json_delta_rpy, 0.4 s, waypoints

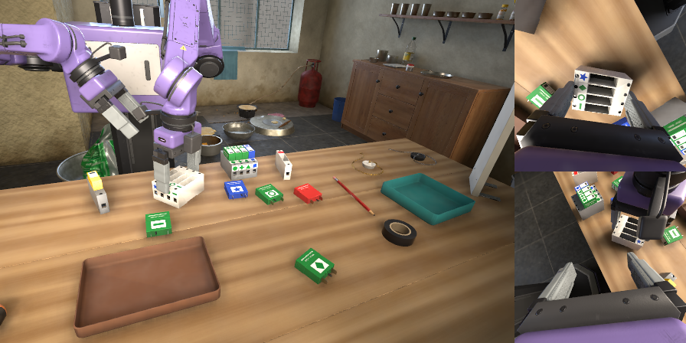R 394 47 135, 8 61 -79, 99 -13 0, 94. L 503 138 46, -5 -5 -100, -75 66 0, 90. Camera 1096 146 382, -85 25 -47, 24 97 7

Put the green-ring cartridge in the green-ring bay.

{"right": {"position": {"x": 1.4, "y": 0.3, "z": -0.5}, "rotation": {"roll": 0.0, "pitch": 0.1, "yaw": 0.0}}, "left": {"position": {"x": -0.1, "y": -0.4, "z": -7.1}, "rotation": {"roll": 0.0, "pitch": 0.0, "yaw": 1.4}, "grip": 1.00}}
